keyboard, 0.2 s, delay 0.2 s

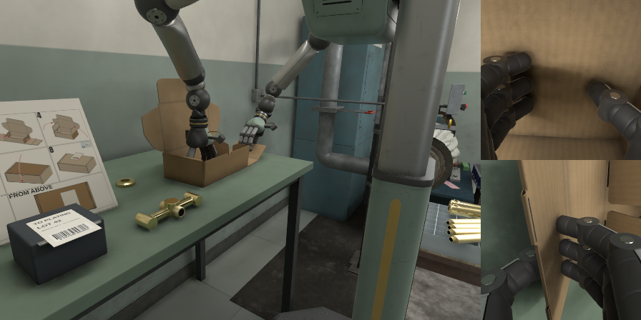R 33 300 1225, -38 70 -61, -37 -72 -59, 0, tips 0 -12 144, 23 5 146, 0 5 147, -23 5 145. L -130 315 961, 1 100 0, -53 1 -85, 50, tips 0 34 145, 23 -34 147, 0 -33 147, -23 -32 147. Base. Camera 336, 1 28 96, 100 -2 0

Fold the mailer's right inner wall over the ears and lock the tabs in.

R> a3 r14 s5 middle 0 -1 0 L> z7 index 0 1 0
